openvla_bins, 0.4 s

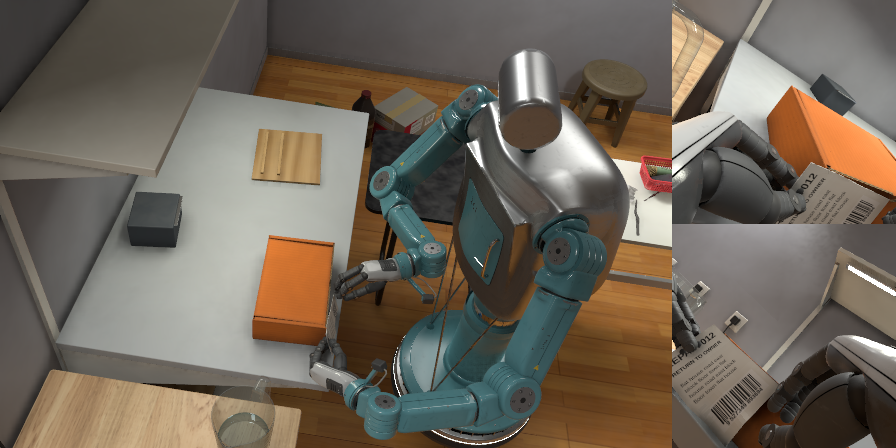R 20 163 1507, -77 57 30, -58 -40 -71, 13, tips 15 33 124, 21 60 125, 4 61 126. L -16 262 1425, -1 -53 85, 100 -7 -4, 0, tips 15 -40 124, 22 -52 126, 4 -51 126. Base. Camera 2054, 10 -68 -73

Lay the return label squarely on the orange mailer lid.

144 102 135 128 124 125 75 128 122 128 128 134 128 128 134 128 129 126 124 128 128 128 0 128 128 128 128 128 128 128 128 128 128 128 128
